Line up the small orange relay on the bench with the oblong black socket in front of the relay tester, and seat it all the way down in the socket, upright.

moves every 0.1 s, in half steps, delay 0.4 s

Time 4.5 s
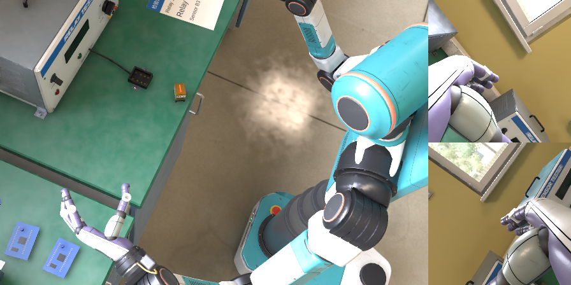C565 R547740478403487479480496598093t515490622i521603619m504605623r487605619l472601598e645814448 L483745328490491599599495510093t515510622i521397619m504395623r487394619l472399598e571808286

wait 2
Li501500500r500508502l500502501
Li502500500m501500500r500536501l501519507
Li502500500m502500500r501558485l504543503
Lr503559464l509559481
Lr504536463l509547467
Lr503514474
Ll503506489
Lr500501494l502501495
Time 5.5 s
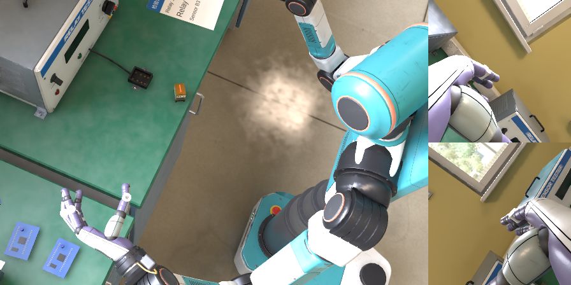C565 R547740478403487479480496598093t515490622i521603619m504605623r487605619l472601598e645814448 L483745328490491599599495510093t515510622i523397619m505395623r487444614l474431605e571808286

L506504508497500500500t500496500i500503501m500504500r500501497
L515510523494500501500t500493500i500506502m500507500
L528522541488500498500t500490500i500509503m500510500
R503498500 L540532559483500499500t500489500i500508502m500510500
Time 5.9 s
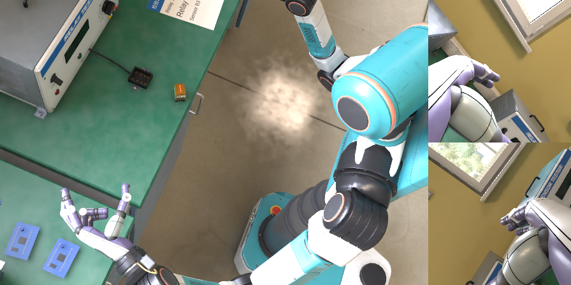C565 R547740478403487479480496598093t515490622i521603619m504605623r487605619l472601598e645814448 L483745328490491599599495510093t515510622i523397619m506395623r492468581l481467574e571808286

L547538572478500498500t500489500i500509502m500511500
L552540579476498498500t500489500i500509501m500511500
L553544580473498498500t500491500i500509501m500506500e521516515
L554544583471500497500t500494500m500505500e513514519
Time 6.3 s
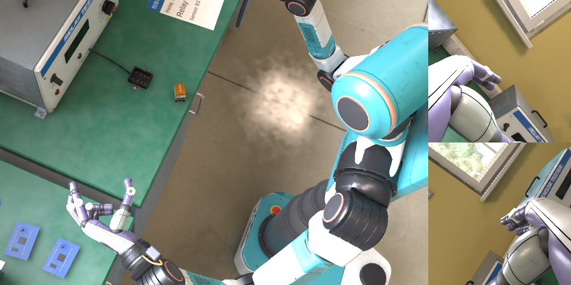C565 R546740478403487479480496598093t515490622i521603619m504605623r487605619l472601598e645814448 L487749335489498599599495510082t515501622i523404621m506404623r491469579l482467571e575810287

L551542583468500497500t500501500i500504500m500504500e506508521
R500498500 L552542582468500497500t500502500e501506524
L551544583470500499500t500499500
R500500500 L550546585468500497500m500502500r500500499l500500499
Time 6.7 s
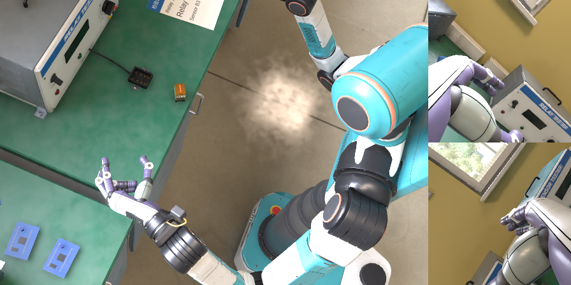C565 R547740478403487479480496598093t515490622i521603619m504605623r487605619l472601598e645814448 L498760352488517598599496513058t515488622i523415623m506415623r491469579l482467571e580814290

L550546585468500497500t500488498i500505500m500506499r500501496l501501497
L547546585470500496500t500499500i501500500m501500500r500500499l501500500
L544546585471500497500i500499500
L543548587471500497500
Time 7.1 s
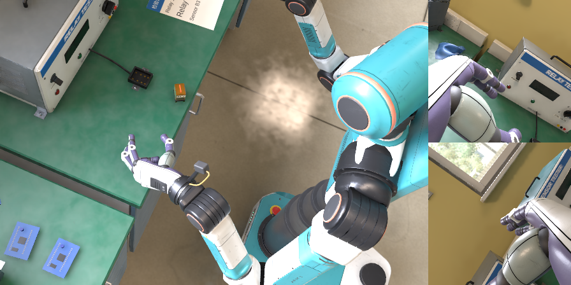C565 R546740478403487479480496598093t515490622i521603619m504605623r487605619l472601598e645814448 L509770371488540591599497514055t515488622i523418623m506419623r491469579l482467571e580815297

L541550585473500498500i500499500m500498500e486500564
L537552587473500498500e471490548
L531554585478500498500e458482535
L524552581483500499500e450474526
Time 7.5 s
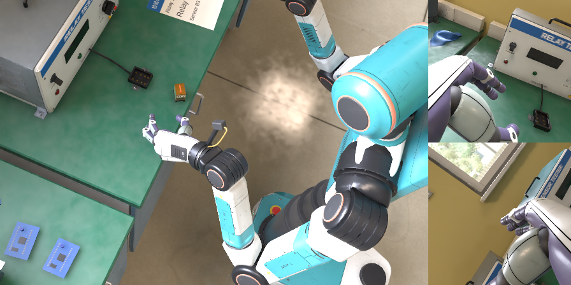C565 R547740478403487480480496598093t515490622i521603619m504605623r487605619l472601598e645814448 L520782389489559580599498515051t515485622i524419623m507420623r492469578l482468570e577817311

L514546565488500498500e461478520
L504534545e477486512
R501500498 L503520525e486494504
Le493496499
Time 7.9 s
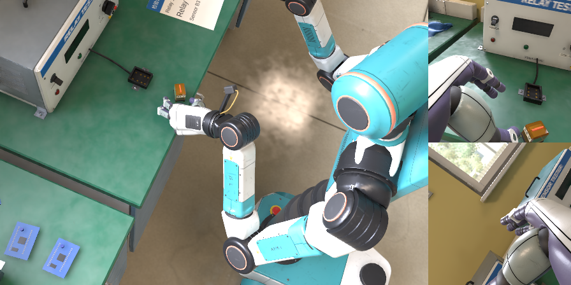C565 R547740478403487479480496598093t515490622i521603619m504605623r487605619l472601598e645814448 L527794408489573567599500516053t515486622i524419623m507418623r492469578l482468570e569813319

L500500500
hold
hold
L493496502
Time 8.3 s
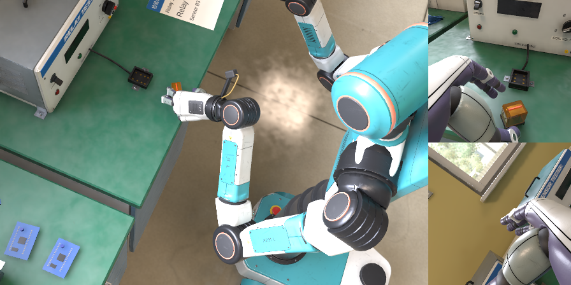C565 R547740478403487479480496598093t515490622i521603619m504605623r487605619l472601598e645814448 L528801417490576565599500516053t515486622i524419623m507418623r492469578l482468570e566811321

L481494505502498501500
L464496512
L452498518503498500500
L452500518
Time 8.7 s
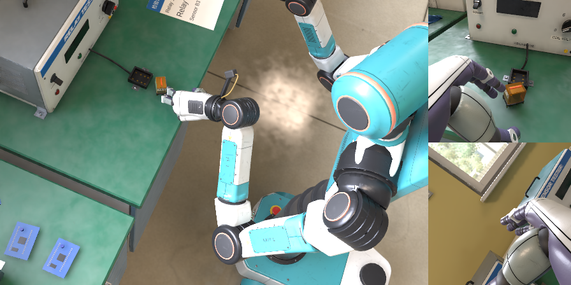C565 R547740478403487479480496598093t515490622i521603619m504605623r487605619l472601598e645814448 L528801417490576565599500516053t515486622i524419623m507418623r492469578l482468570e566811321

L463504514
L480506509502500501500e492494501
Le495496496
hold
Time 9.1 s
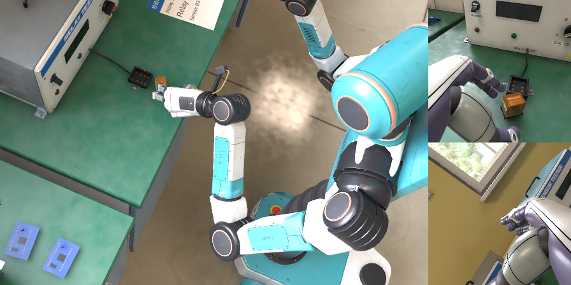C565 R547740478403487479480496598093t515490622i521603619m504605623r487605619l472601598e645814448 L519800420489574566599500517053t515486622i524419623m507418623r492469578l482468570e563809324

L501498498
hold
hold
L499508504t500497500i500501500m500502500e495498496
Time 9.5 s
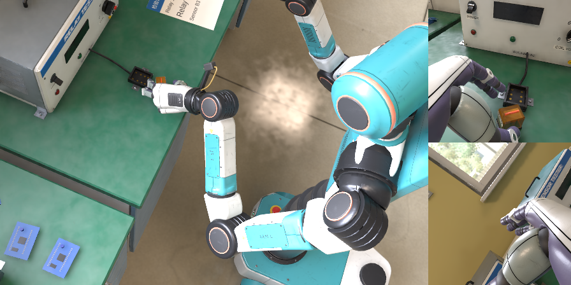C565 R547740478403487479480496598093t515490622i521603619m504605623r487605619l472601598e645814448 L515801421488574566599500517053t515486622i524419623m507418623r492469578l482468570e562808324

L498520509t500494500i500504500m500505500e491496492
L495526512t500495500m500505500e488494490
L497528513501500498500t500498500i500504500m500505500e494496495
L498522512i500505500m500505500
L499516507m500503500
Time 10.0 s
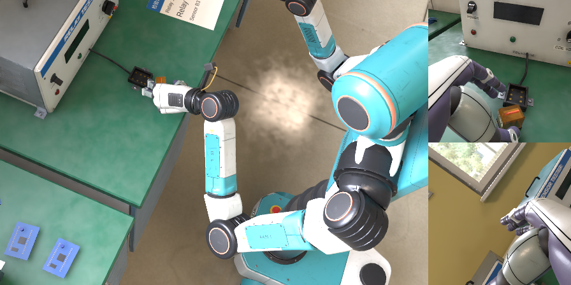C565 R547740478403487479480496598093t515490622i521603619m504605623r487605619l472601598e645814448 L515802422488574566599500517051t515485622i524419623m507419623r492469578l482468570e561808323

L499508504t500498500i500503500
Lt500500499
Lt500494499i500503500m500503500r500500499l500500499
Lt500499500m500502500r499500500l500500501
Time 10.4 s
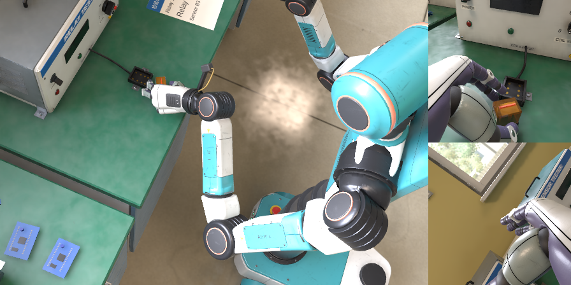C565 R547740478403487479480496598093t515490622i521603619m504605623r487605619l472601598e645814448 L515808424489574567599500517041t515481622i524425623m506426623r492469578l482468570e560808323

Lt500496500i500505500m500504500l500500501
Lt500494500i500506500m500505500
Lt500491500i500506500m500505500l501500500
Lt500491500i500506499m500505500
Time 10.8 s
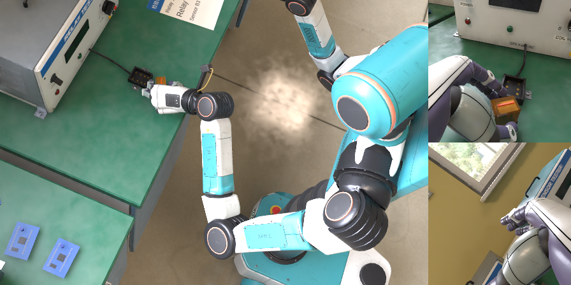C565 R547740478403487479480496598093t515490622i521603619m504605623r487605619l472601598e645814448 L514809425489574567599500517035t515478622i524428623m506428623r492469578l482468570e560808323

Lt500502500i500502500m500505500
Lt500494498i499506499m500504499r501500499l501500499
Lt501485495i499509498m499506497r501501496l502500497
L502498501t502477492i498511498m499508496l502501496
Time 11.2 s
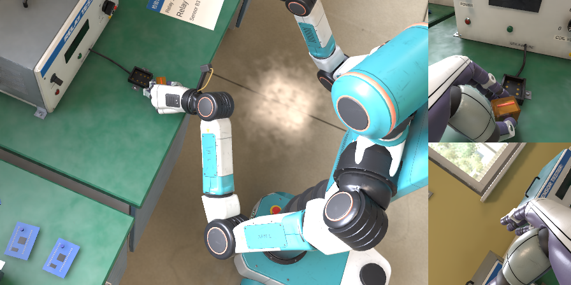C565 R547740478403487479480496598093t515490622i521603619m504605623r487605619l472601598e645814448 L514809425489574567599499517025t515473622i524434623m506433623r491469578l481468571e560808323

L501486498r500501496l502501496
L501474498i498512497m500510496r500501496l502501496
L501464493r500501496l501501496
L503462487r500501496l501501496
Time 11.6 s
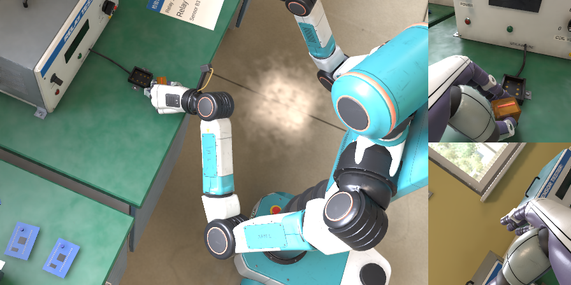C565 R547740478403487479480496598093t515490622i521603619m504605623r487605619l472601598e645814448 L514809425489574567599499517022t515473622i524436623m506435623r492469576l482468568e560808323

L502474488r500501496l501500496
L501490496r500501496
Lr500501496l500500498
Lr500501496l500500498
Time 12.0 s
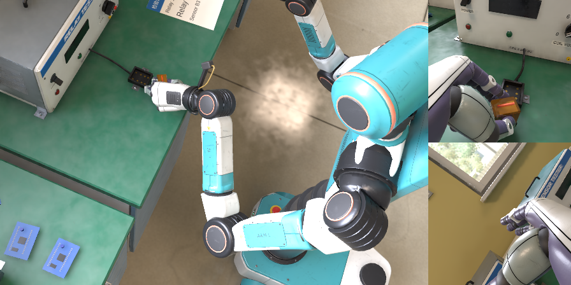C565 R547740478403487479480496598093t515490622i521603619m504605623r487605619l472601598e645814448 L515803424489574567599500517022t515472622i523436623m507435623r492470572l483470563e559806324

hold
L499496502502494501500r500500497l500499499
L495492503500486500500e499498520
L492492509500476500500e500496538
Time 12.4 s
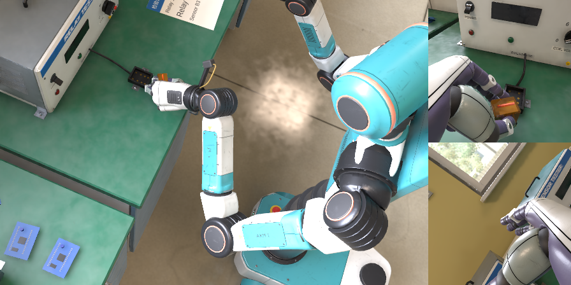C565 R547740478403487479480496598093t515490622i521603619m504605623r487605619l472601598e645814448 L515801423489574567599499517022t515472622i523436623m507435623r492472567l483470559e559806324

L490488512500468500500r499499498e505494553
L490488512500462500500e510492560
L490488512499462502500
L489492514499462502500
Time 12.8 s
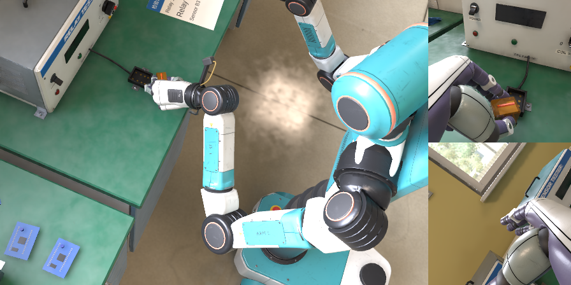C565 R547740478403487479480496598093t515490622i521603619m504605623r487605619l472601598e645814448 L513799424482573566596500527022t515472622i523436623m507435623r492472565l483469557e559806328

L489496514500460500500e497478560
L489498514500460500500e479464550
L486500514500462500500e475456547
L487504515498462499500e476454548
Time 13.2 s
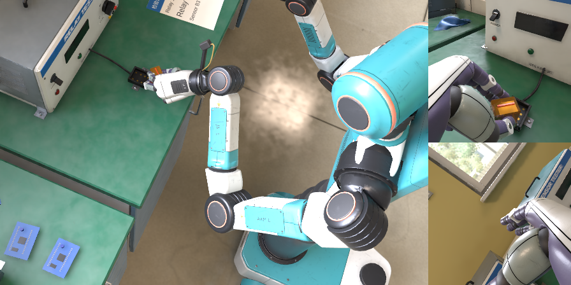C565 R547740478403487479480496598093t515490622i521603619m504605623r487605619l472601598e645814448 L510797426464573557585500553022t515472622i523436623m507435623r492471565l483469557e561804342

L489506514498462499500e481452549
L485508511500462500500e494458552
L486508511500462500500e521474559
L490510510500468500500t504478492r500500498l501500500e536486558
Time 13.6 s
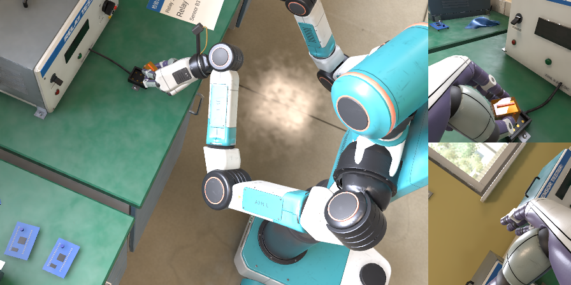C565 R547740478403487479480496598093t515490622i521603619m504605623r487605619l472601598e645814448 L507798429449574544565500576022t515472622i523436623m507435623r492471565l483469557e556795353

L492510509500476500500e530488545
L489512507500482500500e515484533
L489512507500488500500e504482521
L492504504
